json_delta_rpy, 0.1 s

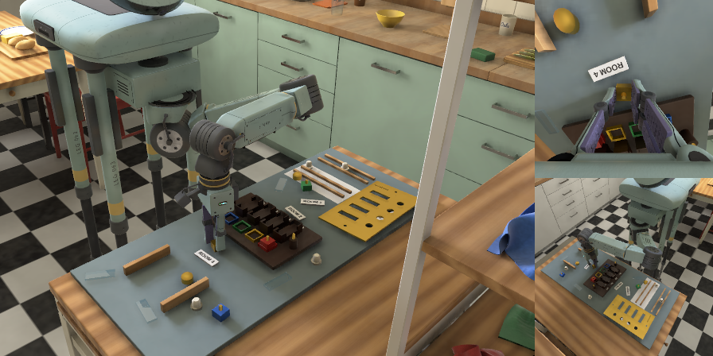R 581 -130 40, 0 0 -100, -96 28 0, 23. Base. Camera 1330 -679 770, -62 58 -53, 67 74 1

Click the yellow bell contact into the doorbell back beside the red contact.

{"arm": {"position": {"x": 0.0, "y": 0.0, "z": 5.9}, "grip": 0.11}}
